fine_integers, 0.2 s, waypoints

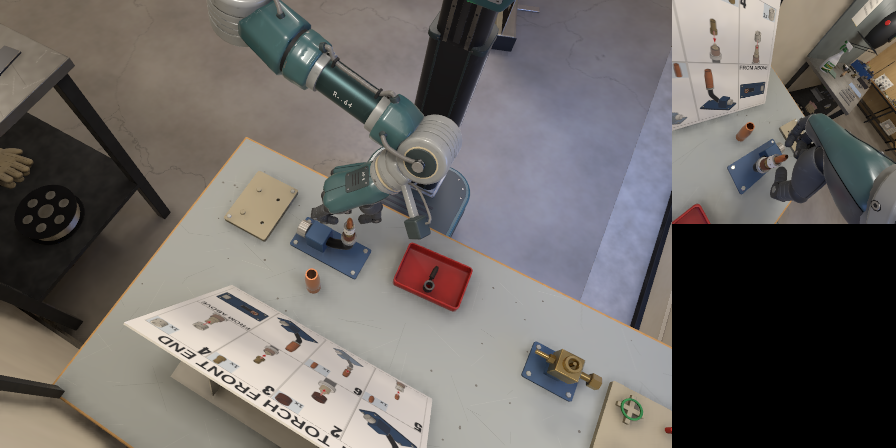R 511 28 159, 0 0 -100, 50 -86 0, 20, tips 15 21 106, 17 68 107, 6 44 68, -10 41 59, -22 40 54. Camera 801 180 863, -36 -21 -91, -50 86 -1
51080,2791,15903,30315,8157,-30,1987,1495,2122,10646,1712,6810,10743,629,4408,6790,-1036,4127,5940,-2185,4015,5382

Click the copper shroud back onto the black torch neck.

51015,2821,18570,30314,8162,-53,1845,1672,2292,10649,1672,6926,10729,630,4404,7328,-1037,3991,6514,-2114,3965,5855
